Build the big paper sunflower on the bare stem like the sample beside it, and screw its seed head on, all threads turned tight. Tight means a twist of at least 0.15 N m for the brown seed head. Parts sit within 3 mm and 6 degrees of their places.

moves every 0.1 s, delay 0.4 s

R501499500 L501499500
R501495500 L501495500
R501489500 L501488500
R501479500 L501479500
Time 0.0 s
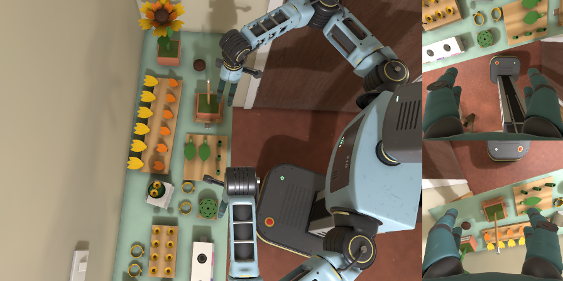C573 R521755375500600500465500406112t519434631i519566631m481566631r481434631e587711412 L520750282500600500535500594112t519566631i519434631m481434631r481566631e528706207

R502470500 L502471500
R502467499 L502468500
R502469499 L501469500
R501477500 L501476500
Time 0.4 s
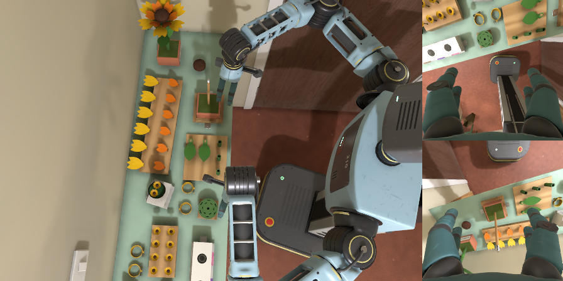C573 R521753375500600500465500406112t519434631i519566631m481566631r481434631e587710412 L520746283500600500534500594112t519566631i519434631m481434631r481566631e528705208

R501484500e498490497 L501484499
R501491500e499492498 L501491500
Re500494499
hold
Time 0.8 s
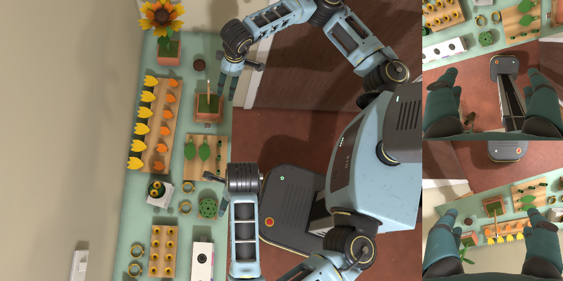C573 R522743375500600500465500406112t519434631i519566631m481566631r481434631e586706411 L520737283500600500534500594112t519566631i519434631m481434631r481566631e528701209

hold
hold
hold
hold
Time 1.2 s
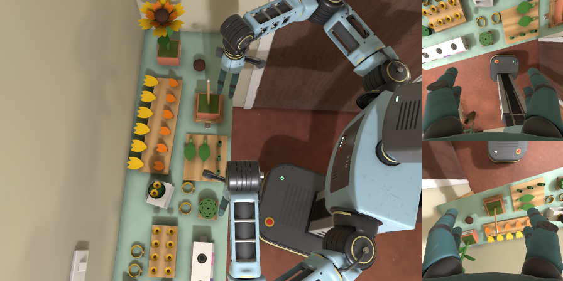C573 R522740375500600500465500406112t519434631i519566631m481566631r481434631e587704411 L520734283500600500535500594112t519566631i519434631m481434631r481566631e528701210

R502499499 L502500499
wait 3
B501501500
B507507500
B518517500
B529528500
B537536500
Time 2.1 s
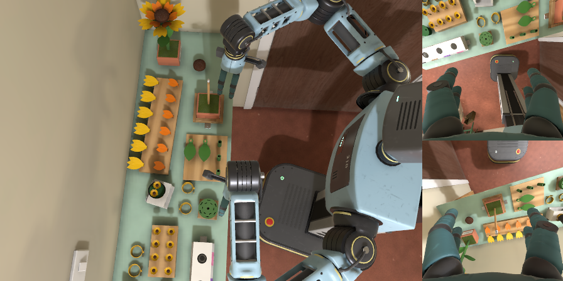C573 R522740374500600500465500406112t519434631i519566631m481566631r481434631e587704410 L520734282500600500535500594112t519566631i519434631m481434631r481566631e528701209

L495502496 B540539500
B539537500
B532531500
B521521499
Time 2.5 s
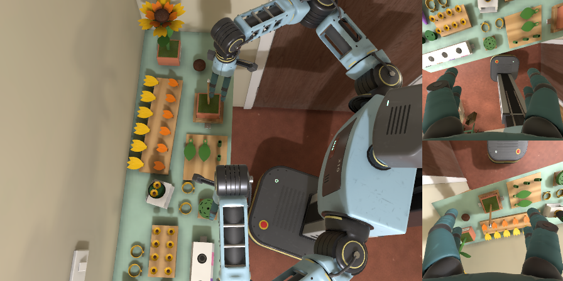C573 R509740369500600500465500406112t519434631i519566631m481566631r481434631e573704404 L508734277500600500534500594112t519566631i519434631m481434631r481566631e515701203

B509509499
hold
hold
hold
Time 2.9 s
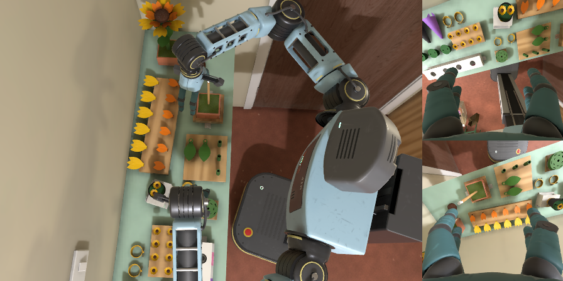C573 R490741360501600500465501406112t519434631i519566631m481566631r481434631e557704397 L488735268501600500535500594112t519566631i519434631m481434631r481566631e498700196

hold
hold
hold
hold
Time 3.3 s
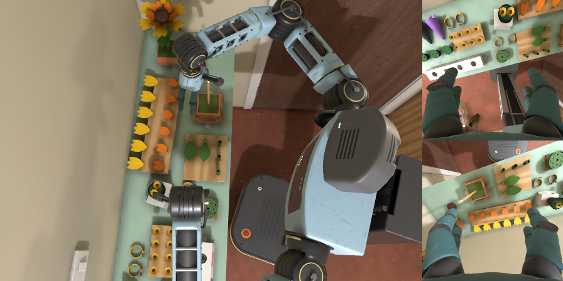C573 R492740362500600500465500406112t519434631i519566631m481566631r481434631e556704397 L491734269500600500535500594112t519566631i519434631m481434631r481566631e497701196

hold
hold
hold
hold
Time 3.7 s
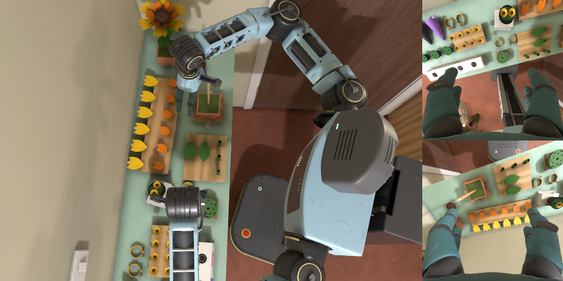C573 R491740361501600500465500406112t519434631i519566631m481566631r481434631e556704397 L489735269500600500535500594112t519566631i519434631m481434631r481566631e497701196

hold
R504507498500497501500t500506500i500494500m500494500r500506500
R506515496501493503500t500512500i500488500m500488500r500512500
R508526494502484507500t500512500
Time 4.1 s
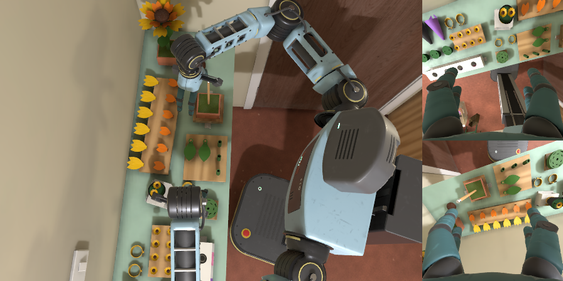C573 R491740361500600500465500406112t519434631i519566631m481566631r481434631e556704397 L489735269500600500535500594112t519566631i519434631m481434631r481566631e497701196

R509533493502474512500t500511500i500489500m500489500r500511500
R511542492501464517500t500511500i500489500m500489500r500511500
R514548490500458520500t500511500i500489500m500489500r500511500
R518552487497455521500t500511500i500490500m500490500r500511500
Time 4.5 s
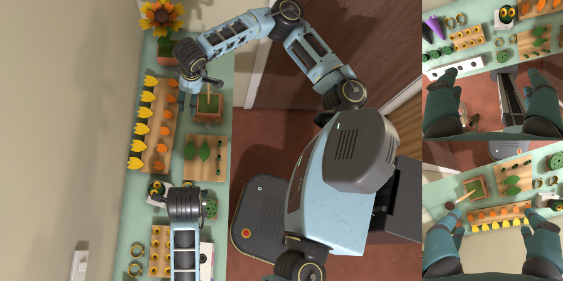C573 R492744360498600501472500404095t519445631i519556632m481556632r481444632e557705398 L489734269500600500535500594112t519566631i519434631m481434631r481566631e497701196

R520554484495454520500t500511500i500490500m500490500r500510500
R522553481492454519500t500511500i500489500m500489500r500511500
R523552479490455518500t500512500i500489500m500489500r500511500
R524549477488457517500t500512500i500489500m500489500r500511500
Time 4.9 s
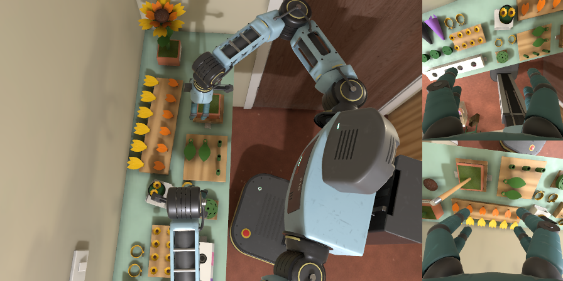C573 R495760357477597496516500401070t519458631i519544632m481544632r481456632e568713405 L489734269500600500535500594112t519566631i519434631m481434631r481566631e497701196

R524545477487459515500t500506499i500488499m500488499r500512499
R522539479487463512500t500506499i500494499m500494499r500506499e519511502
R520534481487467509500t500503500i500494500m500494500r500506500e509510500
R517530483489472507500t500503499i500495499m500495499r500505499e501512498
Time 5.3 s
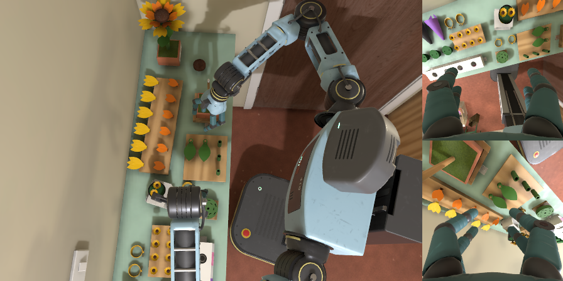C573 R502777349466590472563499422044t519472632i519532632m481532632r481468632e583722409 L490734269500600500535500594112t519566631i519434631m481434631r481566631e497701196

R515526484490478505500t500512496i500480494m500480494r500520494
R512521487493485503500t500505499i500493498m500493498r500507498
R509516490496491502500t500510497i500484494m500484494r500516494
R506510493t500493503i500508503m500508503r500492503
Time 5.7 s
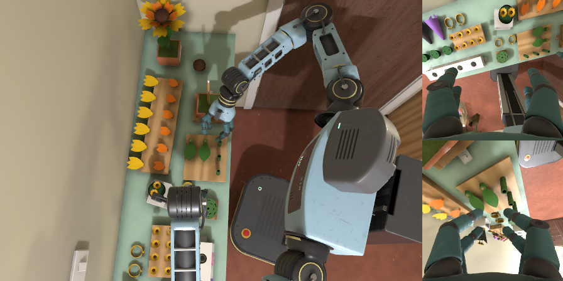C573 R509789342472580447588500453030t519478631i519524631m481524631r481476631e588726409 L490734269500600500535500594112t519566631i519434631m481434631r481566631e497701196

hold
R502502498500499500500
hold
hold
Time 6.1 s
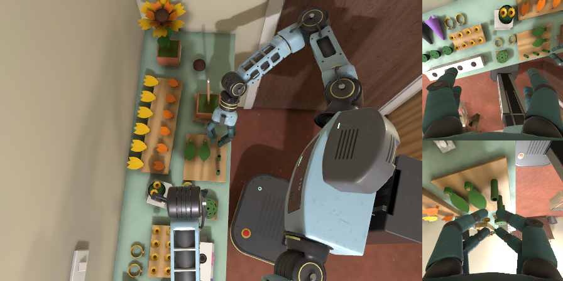C573 R512795338478575438594500466009t519486629i519511627m481511627r481489627e587729408 L489734269500600500535500594112t519566631i519434631m481434631r481566631e497701196

hold
R501499500r500499500
hold
hold
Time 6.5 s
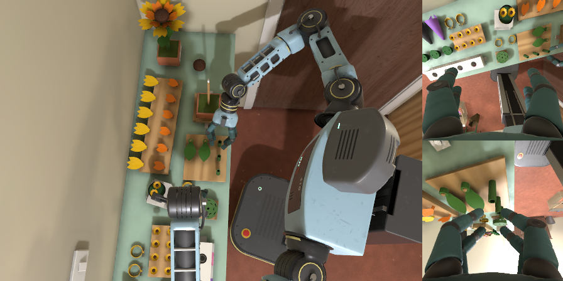C573 R512796338478575438594500467027t519478632i519522631m481522631r481478631e587730408 L489734269500600500535500594112t519566631i519434631m481434631r481566631e497701196

R501507500
R501515501
R501521501501500500500
R501521500
R501515500
R502509499
hold
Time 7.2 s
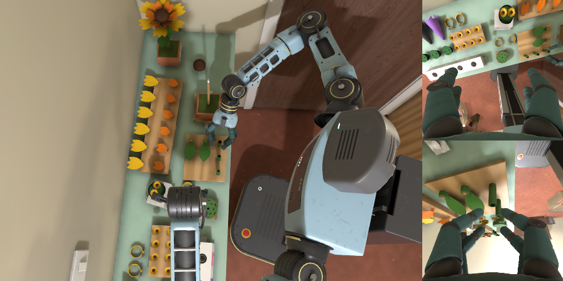C573 R512800338479575438594500467027t519478632i519522631m481522631r481478631e586731408 L489734269500600500535500594112t519566631i519434631m481434631r481566631e497701196

hold
hold
hold
hold
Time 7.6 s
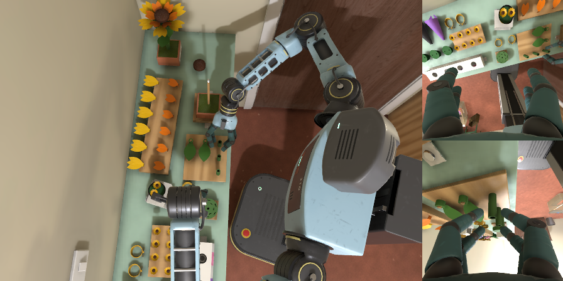C573 R512804338479576438594500467027t519478632i519522631m481522631r481478631e586733407 L489734269500600500535500594112t519566631i519434631m481434631r481566631e497701196

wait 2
Rt500506500i500490500m500490500r500510500
hold
Rt500506500i500495500m500495500r500505500
Rt500506500i500496500m500496500r500504500
Rt500504499i500496499m500496499r500504499
Rt500506497i500490496m500490496r500510496
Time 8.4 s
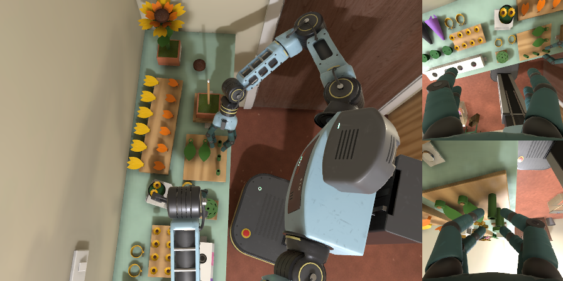C573 R512804338478576439594500467017t519482632i519516631m481516631r481484631e585733407 L489734269500600500535500594112t519566631i519434631m481434631r481566631e497701196

Rt500508496i500485494m500487494r500513494
Ri500486494
R501495500t500508497m500493497r500507497
R501488500
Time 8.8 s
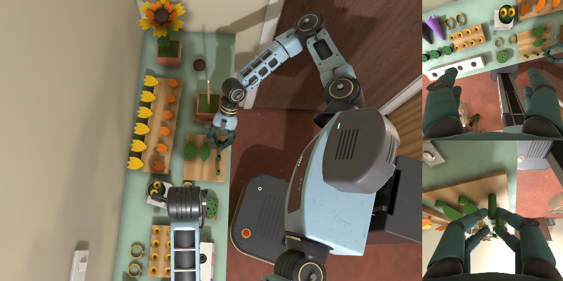C573 R512804338478576439594500467010t519486631i519513631m481510630r481490630e585733407 L489734269500600500535500594112t519566631i519434631m481434631r481566631e497701196

R500477500
R500468501500499500500
R499457504500498500500
R498445509500495500500
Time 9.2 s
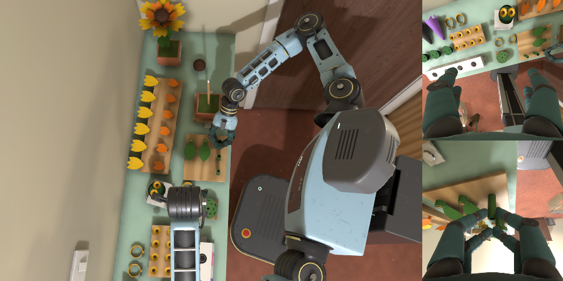C573 R512802338478576439594500467009t519487630i519512631m481506628r481494628e586732407 L489734269500600500535500594112t519566631i519434631m481434631r481566631e497701196

R496436517500493500500
R494430524499492500500
R492428530499492500500
R491429536499492500500
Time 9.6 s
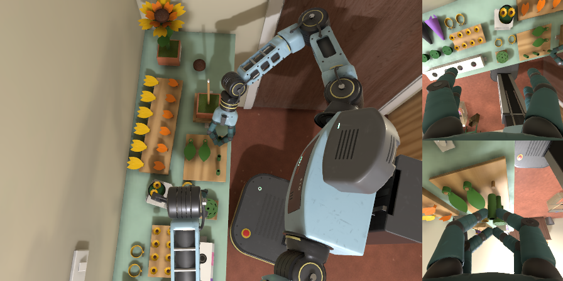C573 R512790339479576439595500469009t519487630i519512631m481506628r481494628e588728409 L489735269500600500535500594112t519566631i519434631m481434631r481566631e497701196

R490431540499492500500e494481501
R489433544499491500500
R489438545500492500500
R489444544500492500500
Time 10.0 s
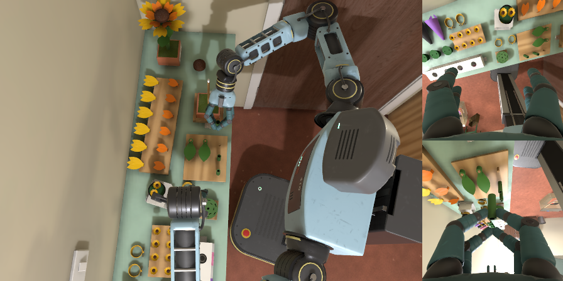C573 R510767349484576437597500477009t519487630i519512631m481506628r481494628e590721410 L490734269500600500535500594112t519566631i519434631m481434631r481566631e497701196

R490454541500493500500
R492464536499493500500
R494478529
R496491521500497500500
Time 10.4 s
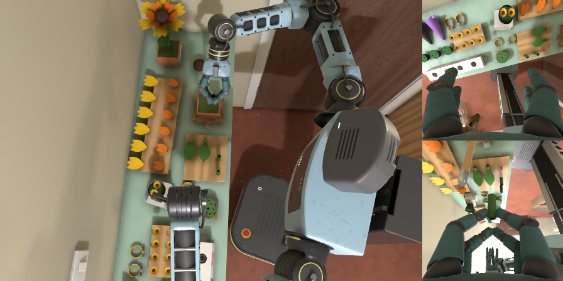C573 R506746364490576436599500485009t519487630i519512631m481506628r481494628e587716410 L489735269500600500535500594112t519566631i519434631m481434631r481566631e497701196

R497501513
R499507506
R500508502
R500506500
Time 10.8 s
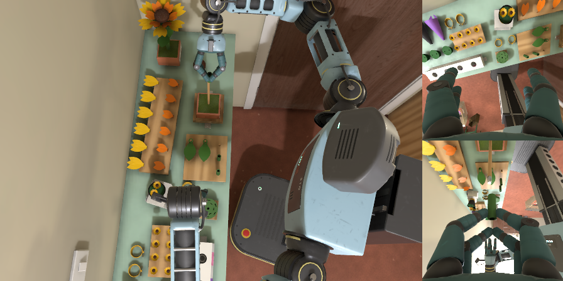C573 R504737374494575434600500491009t519487630i519512631m481506628r481494628e582714409 L489734269500600500535500594112t519566631i519434631m481434631r481566631e497701196

hold
hold
hold
hold
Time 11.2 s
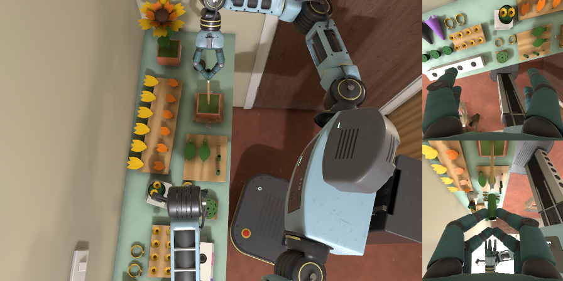C573 R503739376494575435600500492009t519487630i519512631m481506628r481494628e581715409 L490734269500600500535500594112t519566631i519434631m481434631r481566631e497701196

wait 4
R502502499500500499500
R502504499
R501506499
R501506499500500499500
R501506499
R501506499
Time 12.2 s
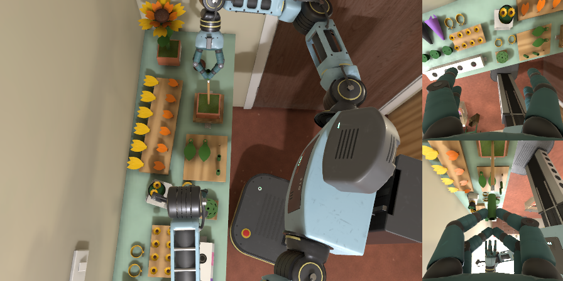C573 R503740376495575435600500492009t519487630i519512631m481506628r481494628e581715409 L490734269500600500535500594112t519566631i519434631m481434631r481566631e497701196

hold
hold
R501500499
hold
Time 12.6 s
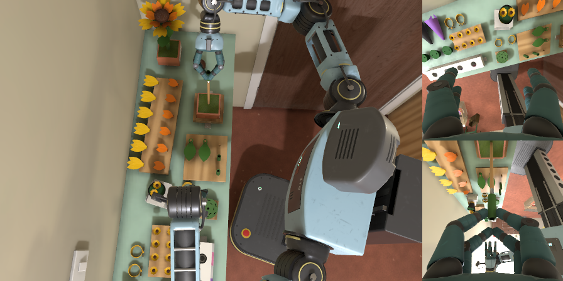C573 R503742376496575434600499492009t519487630i519512631m481506628r481494628e581715409 L489734269500600500535500594112t519566631i519434631m481434631r481566631e497701196

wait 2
R501507499
R501517499
R501532499
R501544499
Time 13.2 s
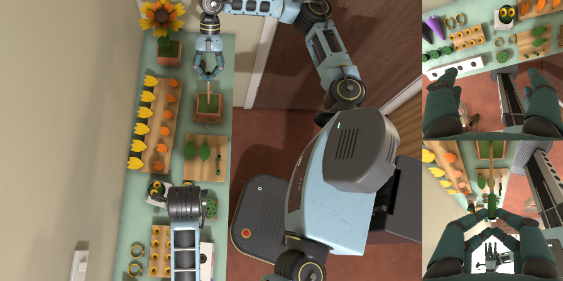C573 R503743376496575434600499492009t519487630i519512631m481506628r481494628e581716409 L490734269500600500535500594112t519566631i519434631m481434631r481566631e497701196

R501555500
R501562500
R501565500e498515498
R501565499
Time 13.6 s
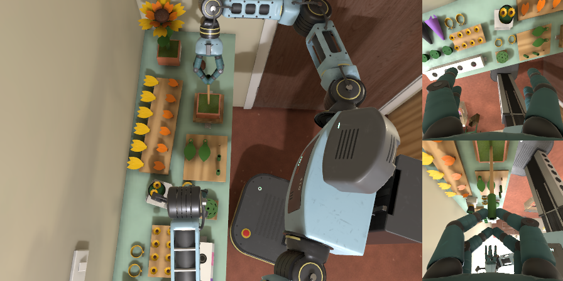C573 R503752376496575434600499492009t519487630i519512631m481506628r481494628e582718409 L490734269500600500535500594112t519566631i519434631m481434631r481566631e497701196

R501560499
R502553499
R502541499
R502531499t500507498i500486494
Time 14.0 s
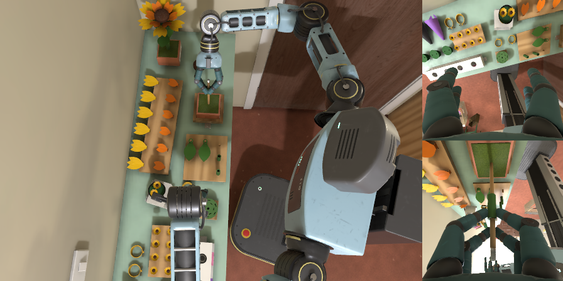C573 R503773376496575434600498492009t519487630i519512631m481506628r481494628e582723408 L490734269500600500535500594112t519566631i519434631m481434631r481566631e497701196

R501519499
hold
R500503500
hold
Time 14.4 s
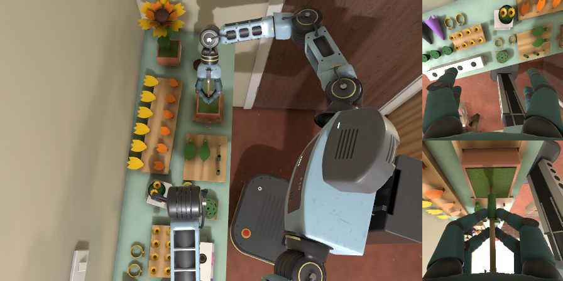C573 R503788376496575434600498492009t519487631i519512631m481506628r481494628e580728407 L489734269500600500535500594112t519566631i519434631m481434631r481566631e497701196

R501500499
hold
hold
hold
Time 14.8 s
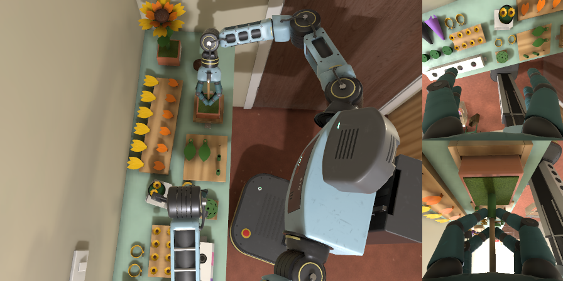C573 R503791376496575434600499492009t519486631i519511631m481506628r481494628e580729407 L490734269500600500535500594112t519566631i519434631m481434631r481566631e497701196

hold
Rt500504499i500493498m500497499r500503499
Rt500501500i500501500m500501500r500501500
Rt500498500i500502500m500502500r500498500
Rt500496500i500504500m500504500r500496500
Rt500491500i500509500m500510501r500489501
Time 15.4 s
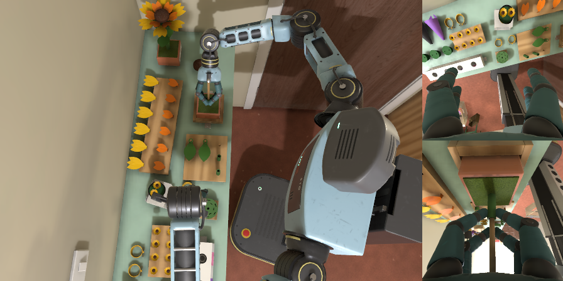C573 R503791376496575435600499492009t519486631i519511631m481506628r481494628e580729407 L490734269500600500535500594112t519566631i519434631m481434631r481566631e497701196

Rm500511502r500488502
Rt500496500m500510502r500490502
Rm500507501r500494501
Rt500501500r500496501
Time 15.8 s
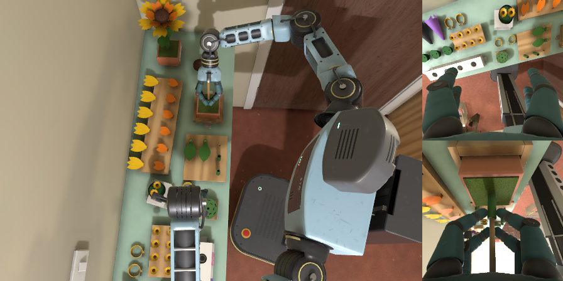C573 R503791376496575435600499492015t519483631i519515631m481509629r481491629e580729407 L490734269500600500535500594112t519566631i519434631m481434631r481566631e497701196

hold
R501495503
R501489509
R501481516
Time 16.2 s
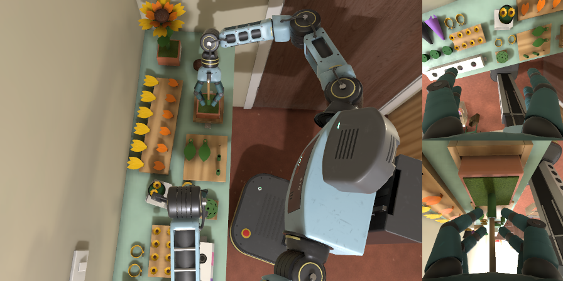C573 R503791376496575435600499492028t519477631i519522631m481520631r481480631e580729407 L490734269500600500535500594112t519566631i519434631m481434631r481566631e497701196

R502475521
R501474521500496500500
R500478516500490500500
R497485509500480500500
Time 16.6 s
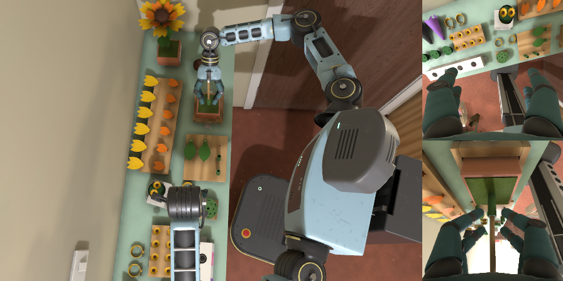C573 R503788378496575435600499492028t519478631i519522631m481522631r481478631e580728407 L489734269500600500535500594112t519566631i519434631m481434631r481566631e497701196

R494492503501468500500
R492497498501457500500
R490500494501448500500
R489502491500443500500
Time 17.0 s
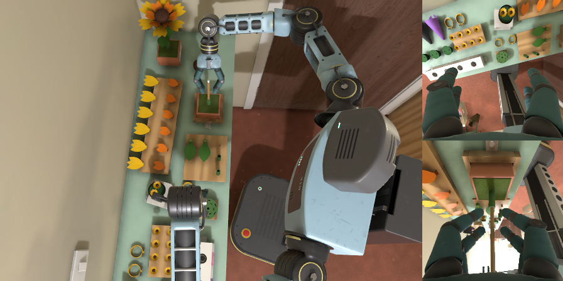C573 R504781384501575434600499501028t519478631i519522631m481522631r481478631e577726407 L490734269500600500535500594112t519566631i519434631m481434631r481566631e497701196

R489504488500440500500e426493438
R490505485500439500500e432486432
R490505484501439500500e445487431
R489505485502438501500e459490439
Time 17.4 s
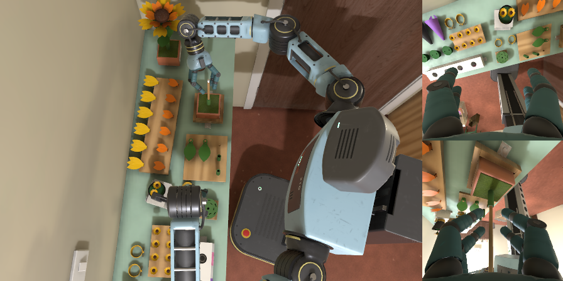C573 R501781384534576444586499552028t519478631i519522631m481522631r481478631e556727396 L489734269500600500535500594112t519566631i519434631m481434631r481566631e497701196

R488506484502437501500e475494453
R489508482501436500500
R491510480500435499500
R492510479500435499500
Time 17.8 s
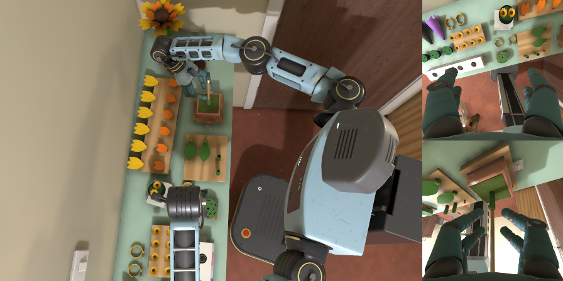C573 R498783380562575478533500594028t519478631i519522631m481522631r481478631e537723376 L489735269500600500535500594112t519566631i519434631m481434631r481566631e497700196

R493511479500436499500
R494511479500437499500
R495511480501437499500
R496511480501438499500
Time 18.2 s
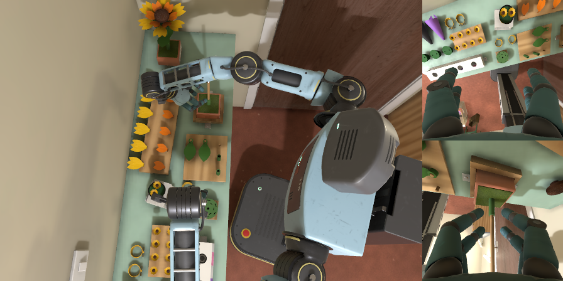C573 R494786375561575527461499592028t519478631i519522631m481522631r481478631e533720369 L489735269500600500535500594112t519566631i519434631m481434631r481566631e497701196

R497511480501440499500
R498511480501445498500
R498511480501452498500
R498512478502464499500
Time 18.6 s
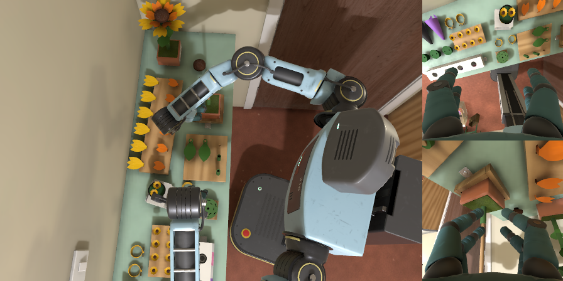C573 R490790370528574562409499542028t519478631i519522631m481522631r481478631e533713370 L489735269500600500535500594112t519566631i519434631m481434631r481566631e497701196

R497514474502478499500
R496516468503489499500
R496518463504496499500
R497517463504499500500
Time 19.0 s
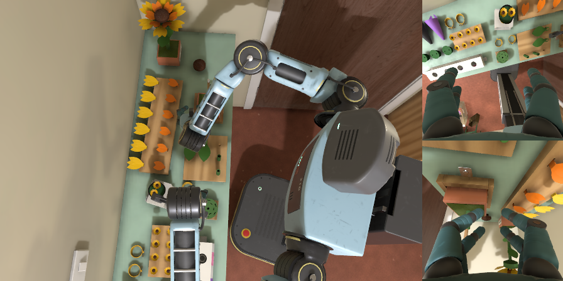C573 R488794363491572569401501486028t519478631i519522631m481522631r481478631e534708372 L489734269500600500535500594112t519566631i519434631m481434631r481566631e497701196

R498513470503500500500
R498508480
R499504490
R500502496
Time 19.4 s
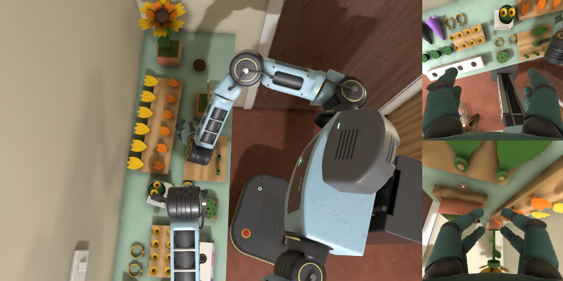C573 R486800352485569571403503476028t519478631i519522631m481522631r481478631e530714362 L489735269500600500535500594112t519566631i519434631m481434631r481566631e497701196

hold
hold
hold
hold
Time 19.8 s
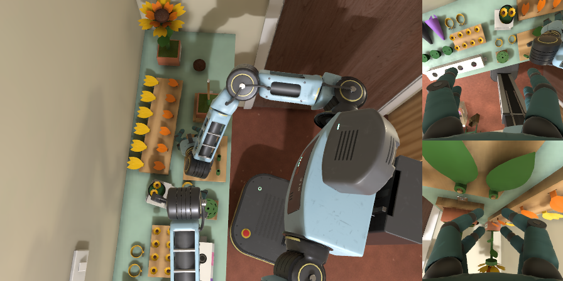C573 R485802347485568572403504476028t519478631i519522631m481522631r481478631e529717357 L489735269500600500535500594112t519566631i519434631m481434631r481566631e497701196

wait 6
R502499501
hold
hold
hold
R501507501t500499500m500501501r500499500
R501515501
R501521500m500501500
R502520500e502523499
